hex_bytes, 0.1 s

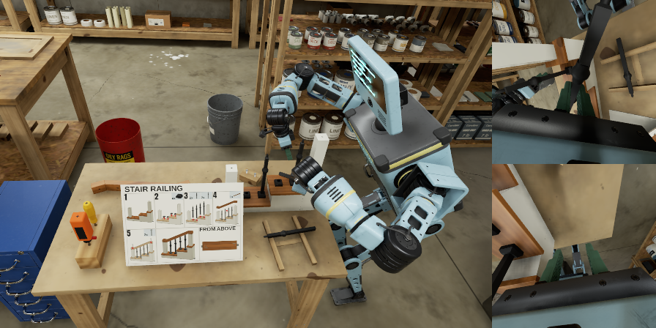R 249 889 1099, 37 93 3, -10 0 100, 44. L 256 788 819, 16 78 60, -35 62 -70, 12. Base. Camera 1058, 4 66 75, 100 -7 0

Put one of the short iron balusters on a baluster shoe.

8008008008008008009947C37617EE86E7B35FDFFF800800800
